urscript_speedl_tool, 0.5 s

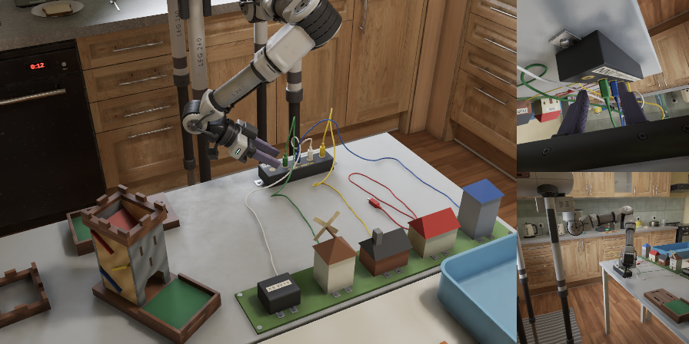R 25 780 1218, 83 55 3, -3 -2 100, 40. Base. Camera 843, -1 56 83, 100 2 0

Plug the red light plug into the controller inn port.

speedl(in_tool([-0.069, -0.001, -0.119, 0.12, 0.51, 0.42]), a=5)
rq_move(163)
set_base([0.000, 0.000, 0.000])
